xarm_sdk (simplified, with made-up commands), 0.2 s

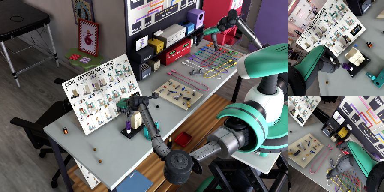R 470 -262 1198, 0 0 -100, 99 17 0, 96, tips 15 -12 123, 21 106 124, 4 106 125, -13 107 122, -28 104 102. L 536 335 1041, 12 2 -99, -96 25 -11, 0, tips 16 -38 124, 16 -55 126, 6 -45 63, -10 -43 56, -22 -42 51. Base. Camera -147 971 1950, 51 -57 -65, -75 -67 0
right.set_servo_cartesian([469.7, -262.0, 1198.2, -179.8, -0.2, 99.6])
right.set_gripper_position(850)
right.move_thumb(15.0, -12.1, 123.1)
right.move_index(21.1, 105.7, 124.2)
right.move_middle(4.0, 106.3, 125.3)
right.move_ring(-12.5, 106.7, 121.6)
right.move_little(-28.1, 104.4, 102.2)
left.set_servo_cartesian([535.6, 335.0, 1041.0, -173.8, 2.7, -104.4])
left.set_gripper_position(0)
left.move_thumb(15.8, -37.7, 123.9)
left.move_index(16.4, -55.2, 125.5)
left.move_middle(6.4, -45.3, 63.0)
left.move_ring(-10.1, -43.3, 55.6)
left.move_little(-22.1, -41.6, 50.6)
base.move(0.0, 0.0, 0.0)

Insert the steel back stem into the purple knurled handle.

right.set_servo_cartesian([469.7, -262.1, 1198.2, -179.8, -0.2, 99.5])
left.set_servo_cartesian([535.3, 334.4, 1040.6, -172.8, 3.3, -104.4])
left.move_thumb(16.5, -48.1, 120.4)
left.move_index(18.2, -43.3, 120.8)
left.move_middle(6.3, -44.4, 63.4)
left.move_ring(-10.4, -42.7, 55.7)
left.move_little(-21.7, -41.5, 50.5)
base.move(0.0, 0.2, 0.0)
